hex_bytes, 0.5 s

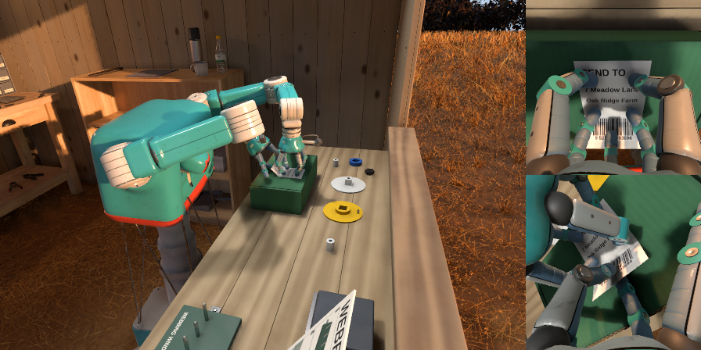R 22 494 1054, 63 75 -21, -72 66 23, 0, tips 0 -6 123, 94 0 111, 0 6 124, -94 0 110. L 75 502 1034, 0 100 1, 46 1 -89, 47, tips 0 30 123, 31 0 123, 0 -30 123, -31 0 123. Base. Camera 1401, -2 45 89, 100 5 0

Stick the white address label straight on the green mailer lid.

800800800800800800FFF8008008008008008008008008008008008007FD7FF8338008008009DF800800800800800800800800800800800800800800800
